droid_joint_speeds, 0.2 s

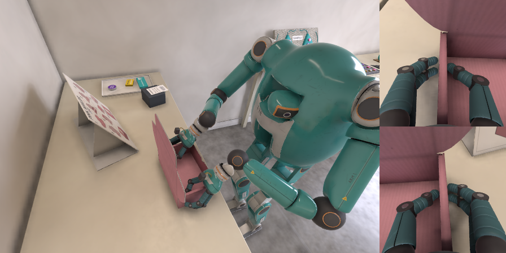R joints 29 25 -39 109 -4 -75 142, 516 -123 27, 74 0 -67, 0 -100 0, 15, tips 0 -15 144, 12 17 146, -12 17 146. L joints 32 26 -43 108 -4 -76 148, 517 107 31, 76 -1 -66, 0 -100 1, 16, tips 0 16 144, 12 -17 147, -12 -17 146. Torso joints 483. Base. Camera 677 429 699, -32 -68 -66, -92 38 4

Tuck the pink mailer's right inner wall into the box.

[-0.02, 0.00, -0.01, 0.00, -0.01, 0.00, 0.01, 0.75, 0.000, -0.017, 0.003, 0.000, 0.013, 0.000, 0.000, 0.007, 0.002, 0.01, 0.01, -0.01, 0.04, 0.03, -0.04, 0.00, 0.74, 0.000, 0.017, 0.003, 0.000, -0.012, 0.000, 0.000, -0.010, 0.000, 0.003, 0.000, 0.000, 0.00]
